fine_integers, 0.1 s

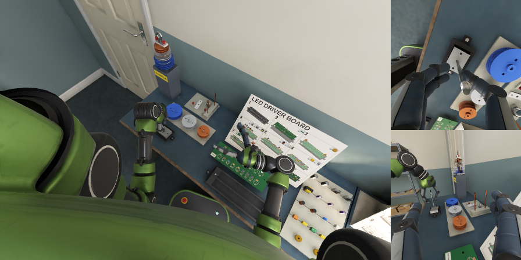R 418 -12 221, 53 85 0, 85 -53 0, 126, tips 0 -75 146, 12 74 147, -12 74 147. L 424 321 104, -2 2 -100, 100 4 -2, 22, tips 0 21 146, 12 -19 146, -12 -19 147. Camera 92 21 848, 43 15 -89, 33 -94 0
41755,-1192,22088,-16069,-8912,-16079,12610,0,-7492,14556,1152,7369,14671,-1151,7369,14672,42446,32095,10365,-21538,-22514,52,2249,0,2059,14580,1151,-1922,14645,-1152,-1880,14672

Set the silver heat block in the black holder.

41763,-1183,22085,-16070,-8910,-16077,12610,0,-7483,14560,1152,7361,14675,-1152,7360,14675,42652,32554,10460,-22805,-22156,1624,2254,0,2051,14583,1152,-1978,14677,-1151,-1892,14667
